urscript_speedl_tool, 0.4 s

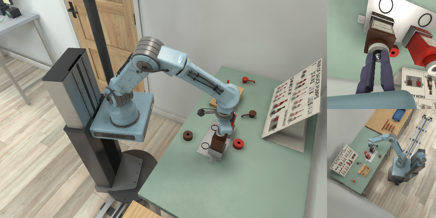R 215 759 608, 0 100 0, 0 0 100, 11. Base. Camera 925, -3 72 70, 100 4 0

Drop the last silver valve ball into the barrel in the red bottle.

speedl(in_tool([0.000, 0.000, 0.005, 0.00, 0.00, 0.00]), a=5)
rq_move(165)
set_base([0.000, 0.000, 0.000])
